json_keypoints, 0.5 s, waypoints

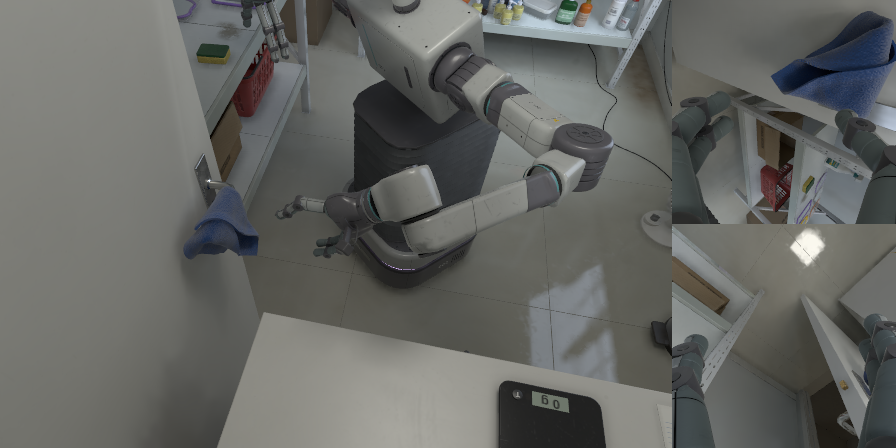R 564 32 1153, 0 0 -100, 0 100 0, 126, tips 0 -75 146, 12 74 147, -12 74 147. L 697 411 998, 54 -54 -64, 45 -46 77, 88, tips 0 53 146, 12 -52 147, -12 -52 147. Camera 933 885 1691, -33 -52 -79, -84 54 0
{"right": {"points": [564.8, 32.2, 1273.5, 564.5, -41.1, 1153.6, 564.4, 105.0, 1153.3], "thumb": [0.0, -74.9, 145.6], "index": [11.5, 73.6, 146.7], "middle": [-11.5, 73.6, 146.7]}, "left": {"points": [633.0, 476.4, 1075.4, 721.8, 386.4, 1039.3, 673.1, 435.8, 956.9], "thumb": [0.0, 52.8, 145.5], "index": [11.5, -52.0, 146.6], "middle": [-11.5, -52.1, 146.7]}}

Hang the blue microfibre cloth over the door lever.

{"right": {"points": [564.8, 32.1, 1273.3, 564.7, -41.1, 1153.4, 564.6, 105.0, 1153.2]}, "left": {"points": [614.8, 496.1, 1088.0, 703.7, 405.5, 1052.2, 654.0, 455.9, 968.7], "thumb": [0.0, 53.6, 145.4], "index": [11.5, -53.4, 146.4], "middle": [-11.5, -53.5, 146.5]}}
